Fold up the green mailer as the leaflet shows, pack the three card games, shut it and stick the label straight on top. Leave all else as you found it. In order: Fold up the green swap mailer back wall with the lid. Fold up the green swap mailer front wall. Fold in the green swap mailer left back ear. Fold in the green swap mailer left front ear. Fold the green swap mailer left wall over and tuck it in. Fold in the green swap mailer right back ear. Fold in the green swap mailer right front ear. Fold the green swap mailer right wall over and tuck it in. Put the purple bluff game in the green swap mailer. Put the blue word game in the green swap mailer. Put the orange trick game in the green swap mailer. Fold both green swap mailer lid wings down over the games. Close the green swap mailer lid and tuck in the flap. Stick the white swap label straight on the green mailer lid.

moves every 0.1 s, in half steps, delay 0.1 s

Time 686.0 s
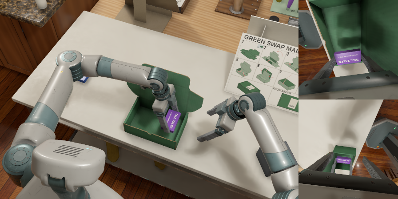C554 R550778415454587519461500408121e603742323 L519799434524597490538500593099e419731455

L494594501
L497582499
L498558497
L496538498e502520496
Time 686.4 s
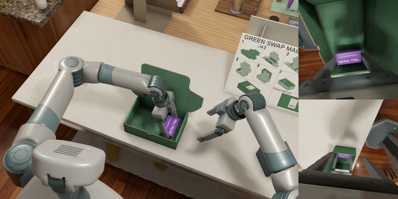C554 R550778415454587519461500408121e603742323 L519813434524597490538501593099e419739454

L497518499
L498506501502500499510
L499498498502500499509
L499490498
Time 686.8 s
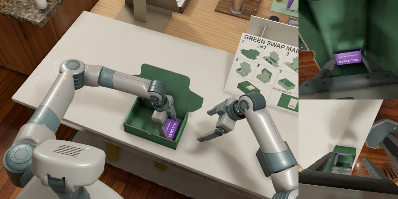C554 R550778415454587519462500408121e603742323 L519819434524597490538500593109e419742453

L497468499
L497440499
L497410499
L491392501
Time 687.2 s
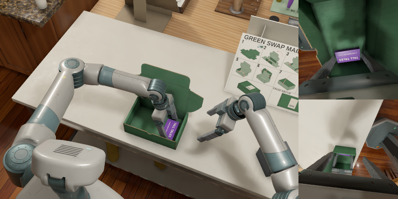C554 R550778415454587519462500408121e603742323 L519814434524597491538499593108e419739454

L454400513e458444511
L409420527e417454512
L374456541498500501500e378476509
L358484551e362490502
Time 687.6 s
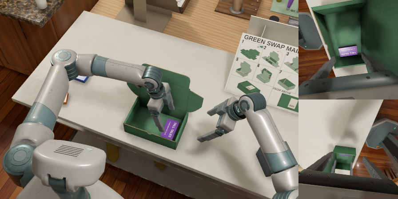C554 R551778415454587519462500408121e603742323 L512796436524597491538499593108e411729456

L354504555
L355508557
L357506556
L356506554
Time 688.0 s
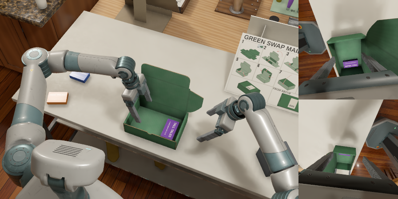C554 R550778415454587519461500408121e603742323 L486795446524597491538500593108e384728455

L357508553499492503500e373500461
L361508551499482503500e384496457
L372506550498464508500e399490457
L379508547497446511500
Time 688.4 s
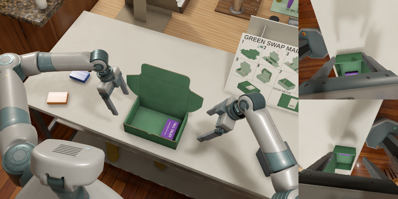C554 R550778415454587519462500408121e603742323 L463796456524597491535500594108e360729448

L389506551495434512500
L395506554494430513497
L406506569495430515500
L417508583495430515500
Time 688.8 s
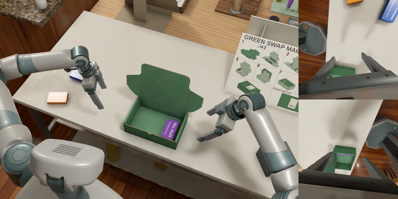C554 R550778415454587519462500408121e603742323 L439798466520598497496504600105e345728440

L427512594496430514500
L432512598496428514500e512494509
L435510598496430514500
L436508600496430514500
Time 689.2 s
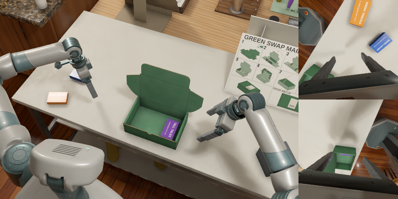C554 R550778415454587519461500408121e603742323 L424801483512599500453506588105e343727439

L435508598496430514500
L436510600498432513500
L432510605497442511500
L434510601498456508500
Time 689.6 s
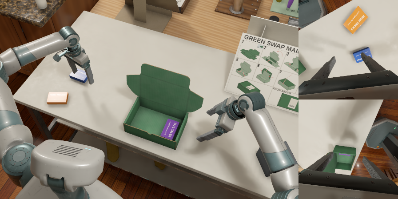C554 R550778415454587519461500408121e603742324 L412803502504600500419503558105e348727442

L453508569500476504500
L478502534
hold
L502494499503500501500
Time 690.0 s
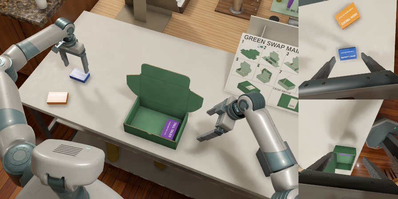C554 R550778416454587519461499408121e603742324 L403805516501600499409501541105e354729446

hold
hold
L507538496501500502497e516510507
L510574497e525524511
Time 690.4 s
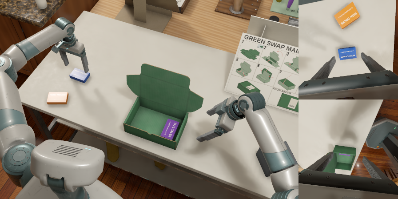C554 R550778415454587519461500408121e603742324 L403804516500600500409500541105e354729446

L509584495
L502566496500500500496
L501538497
L501518497500500500496
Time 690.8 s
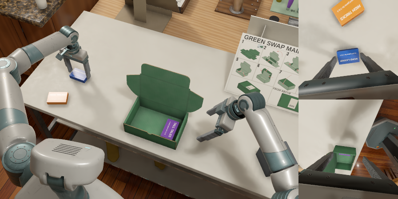C554 R550778416454587519462499408121e603742323 L404817516499600500409500541098e357733447

hold
L501498497500500500496
hold
L499498498502500499496
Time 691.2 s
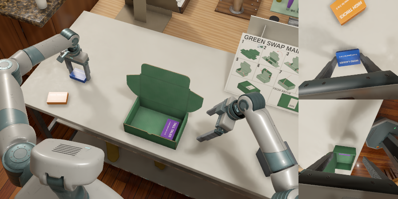C554 R550778415454587519462500408121e603742323 L405820516499600500409500541090e358734447

hold
L501498497500500500496
hold
L501496497500500500496
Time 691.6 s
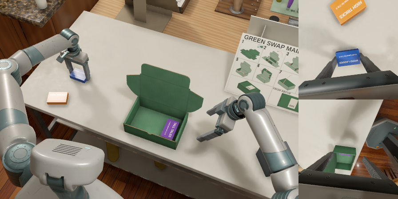C554 R550778415454587519462500408121e603742323 L404820516500600500409500541088e357734447

L501484497
L501466495500504500500
L514434476500524500500
L529412451500546500500
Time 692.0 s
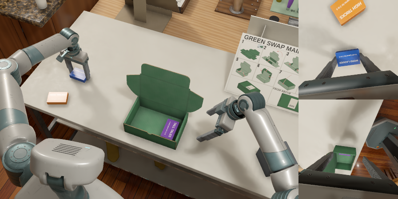C554 R550778416454587519462499408121e603742323 L405818516500600500409500541087e357733446

L548420416501564502500
L564442391500572500500e472474488
L573464376498576501505
L575470370496578500500
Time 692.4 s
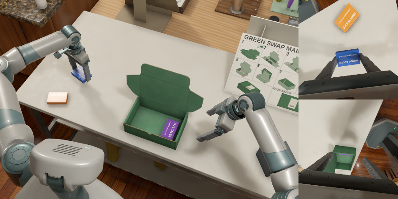C554 R550778415454587519462500408121e603742323 L412805503499600501429499570087e351728444

L575472370496578500500
L575472370497578499500
L581476374497580499500e524490514
L592478384497580499500
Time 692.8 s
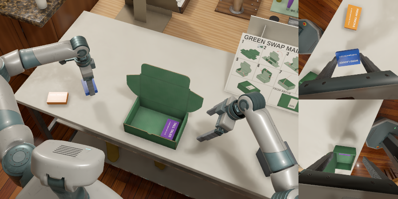C554 R550778416454587519461500408121e603742324 L424801484499600501464499593087e349726443

L609484401498580501500
L625490417498576501500
L636496432498560501500e625502547
L642498438499540498500e634500542
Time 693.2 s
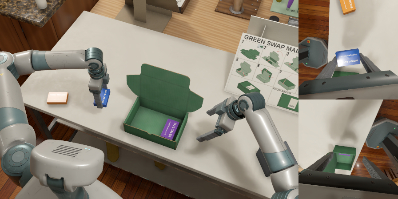C554 R550778415454587519462500408121e603742324 L444797462499600501520499598087e361725449

L644498441499522498500e641498536
L647498442
L647498442
L647500442
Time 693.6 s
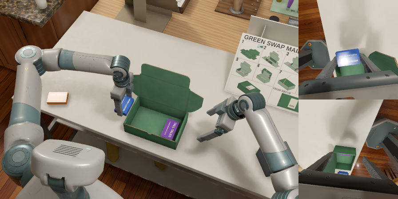C554 R550778415454587519462500408121e603742324 L470797452499600500538501592087e386725455

L647508446e654506498
L637514452
L593512469
L542504485
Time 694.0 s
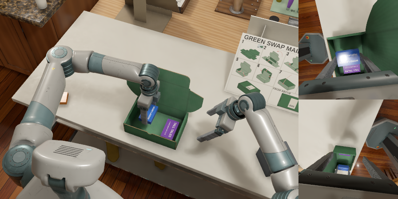C554 R550778415454587519461500408121e603742324 L497799442499600500538501592087e414726456

hold
hold
hold
hold
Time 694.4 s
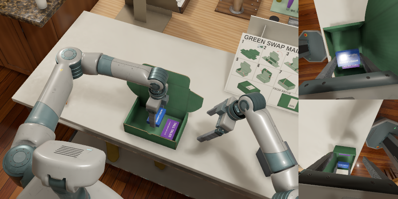C554 R550778415454587519462500408121e603742324 L503800440499600500538500592087e419727455

hold
L497498499
L495498499
hold
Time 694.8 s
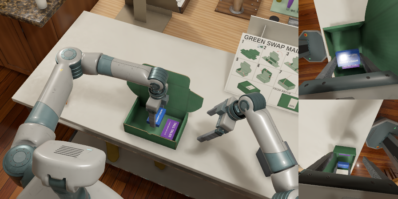C554 R550778415454587519461500408121e603742324 L503800440499600500538500592087e419727455

hold
hold
L497538499
L497576499
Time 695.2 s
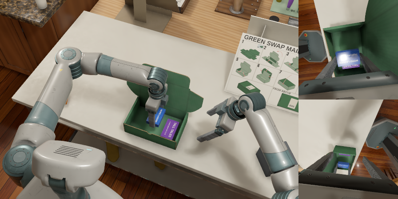C554 R550778415454587519462500408121e603742324 L502800440499600500538500592087e419727455

L497596499
L498584501
L497560499
L496538498
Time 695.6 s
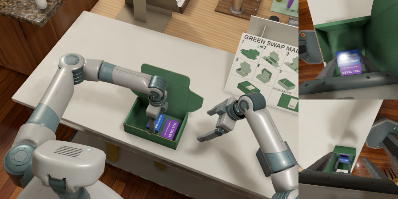C554 R550778415454587519461500408121e603742324 L502815440499600500538501593087e420736454

L498518497
L499506498500500500510
L499500498500500500509
L499494498
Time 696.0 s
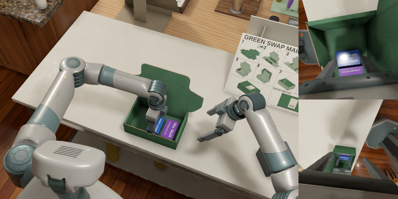C554 R550778415454587519462500408121e603742324 L502819440499600500538500592087e420739454

L499472498
L499442498e504464502
L497408499e500444504
L491392501e490436506
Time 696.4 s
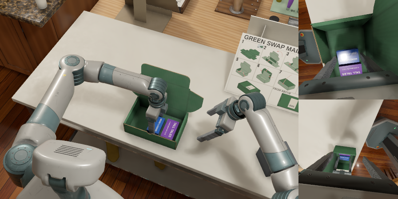C554 R550778415454587519462499408121e603742324 L502813440499600500538500592096e419736454

L453400511
L408422526
L370458539
L355488545
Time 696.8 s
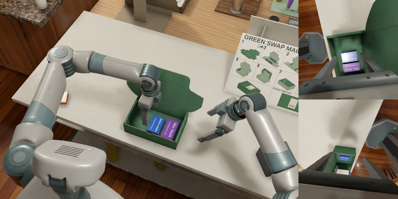C554 R551778415454587519462500408121e603742323 L496798442500600501538500592096e411726456

L349506547e354500493
L351512546500500500503
L351510546
L355510545501496502500
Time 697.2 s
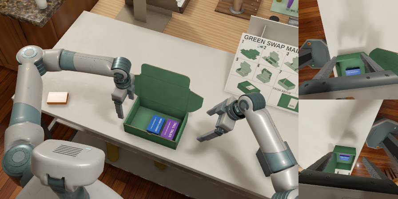C554 R550778415454587519462500408121e603742323 L465798452500600500538500592099e384725455

L374508539499474503500
L398508532499452503500
L416506526500434500500e430496471
Re498504504 L420506526501430502503e436498470
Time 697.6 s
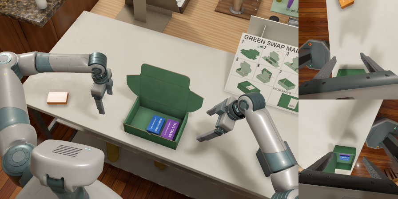C554 R550778415454587519461500408121e603742323 L445799459500600500525500597099e361727449

L422504525500428500500e438502469
L421504523500428500500e442502469
L421506523500428500500
L421504523501428502503
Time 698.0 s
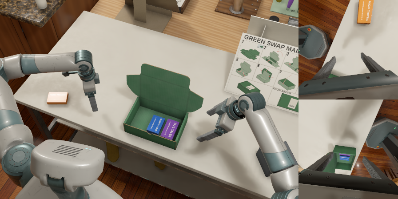C554 R550778415454587519462500408121e603742324 L429801464500600500474500597102e348726443

L421504523501428502500
L424504524501428502500
L424504524500428500500
L423504522500428500500
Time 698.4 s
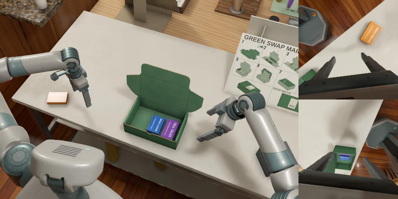C554 R550778415454587519462500408121e603743324 L415802469500600500434500575105e338727436

L421504523500428500500
L421504523500428500500
L424504524500428500500
L422504525501430502500
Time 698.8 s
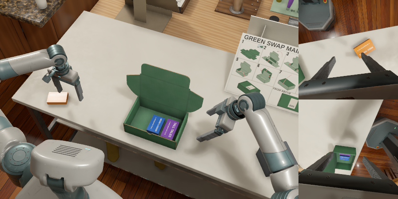C554 R550778415454587519462500408121e603743324 L400803474500600500407500537105e329727429

L411506526501440502500
L408506528503454501500
L430502520502472499500
hold
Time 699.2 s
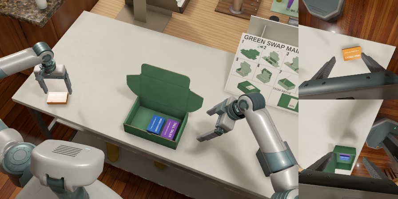C554 R550778415454587519462500408121e603743324 L384805479500600500400500502105e323727422

L493498500
L501498497501500502500
hold
L501498497
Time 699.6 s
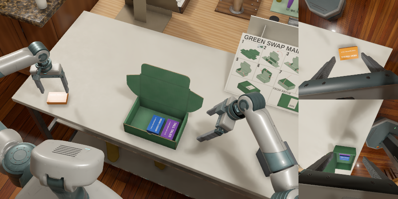C554 R550778415454587519461500408121e603743324 L382805480500600500400500499105e321727421

hold
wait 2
L502496496
hold
hold
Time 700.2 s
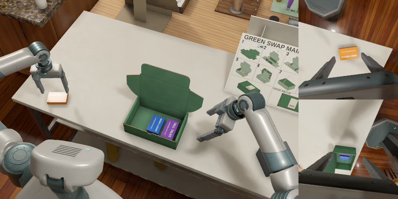C554 R550778415454587519462500408121e603743324 L382805480500600500400500499105e321727421

hold
L499536498500502500504
L496572498e510508513
L496582498
L499560498500502500496
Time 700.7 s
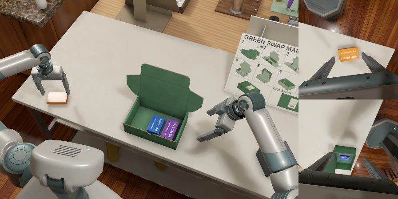C554 R550778415454587519462500408121e603742324 L382811479500600500400500499109e322728421

L501536497
L501518497502500499496
L499506498
L499500498500500500496
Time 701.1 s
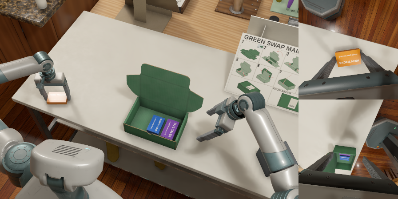C554 R550778415454587519462500408121e603742324 L382820479500600500400500500102e323729422

hold
L502498499501500502496
hold
L501496497500500500496
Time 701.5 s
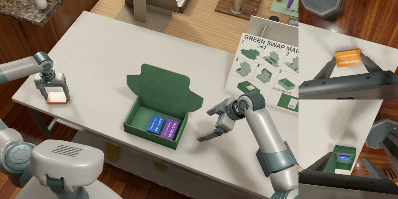C554 R550778415454587519462500408121e603742324 L382820480500600500400500500095e323729422

hold
L501494497500500500496
L501484497
L502468496500504500505
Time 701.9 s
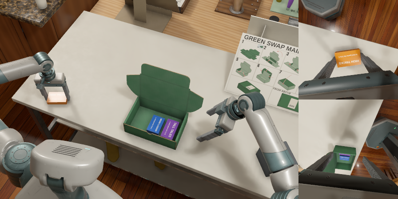C554 R550778415454587519462500408121e603742324 L382820480500600500400500500094e323729422

L510442494500520500500
L523426491500542500500
L545432485500560500500
L567448479500568500500
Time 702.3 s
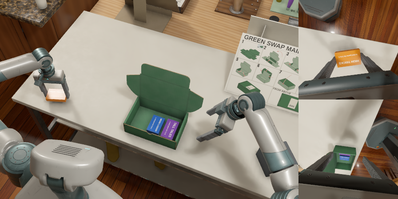C554 R550778415454587519462500408121e603742324 L383812479500600500401500512094e322728422

L581468476500570500500
L585476476500572500500
L587480475500572500500e547496544
L589480474500572500500e550490545
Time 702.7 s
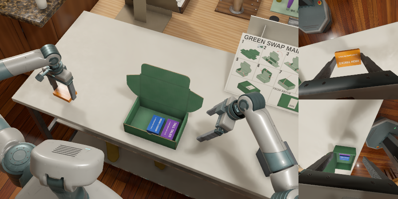C554 R550778415454587519461499408121e603742324 L396805476500600500415499553094e327727427

L586478473500572500500e554492545
L586480473500572500500
L587480475500572500500
L587480475500570500500
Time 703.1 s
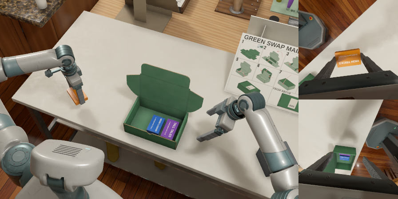C554 R550778415454587519462500408121e603742324 L412801471499600500448499586094e336726434

L586480473500570500500
L586482473500572500500
L585486471500572500500
L587490470500570500500e574494540
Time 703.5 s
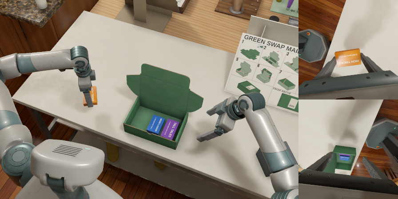C554 R550778415454587519462499408121e603742324 L426799467499600500486500599094e347726442

L594492466499562498500
L601494462499552498500
L614494457500532500500
L627498451500514500500
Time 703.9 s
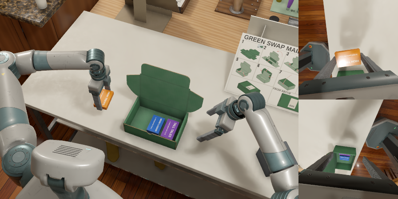C554 R550778415454587519461500408121e603743324 L445797461500600500532500595094e361725449

L635498449e634498535
L636500448
L636508451
L627516456
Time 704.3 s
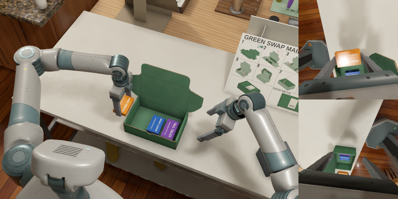C554 R550778415454587519462500408121e603742324 L469797452499600500538500593094e385725455

R499498498 L587512470
L540504486
L507500496
hold
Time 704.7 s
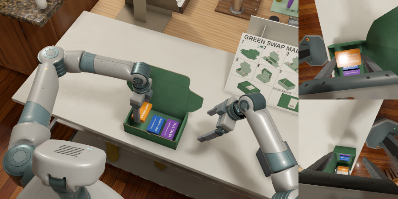C554 R551778415454587519462499408121e603742324 L487800447499600500538500593094e403727456

hold
hold
hold
hold
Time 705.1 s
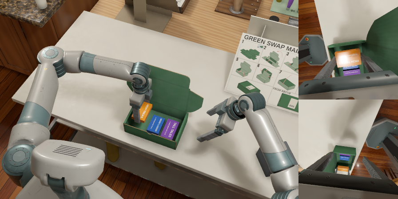C554 R550778415454587519462500408121e603742324 L487800446500600500538500593094e402727456

L496498500
hold
hold
hold
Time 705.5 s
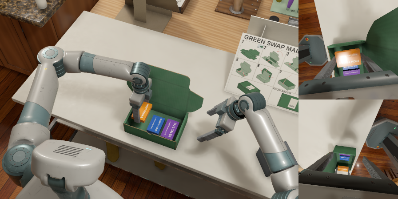C554 R550778415454587519462500408121e603742324 L486800447500600500538500593094e402727456

L499538498
L499576498
L499596498e505548497
L497582499e507542496
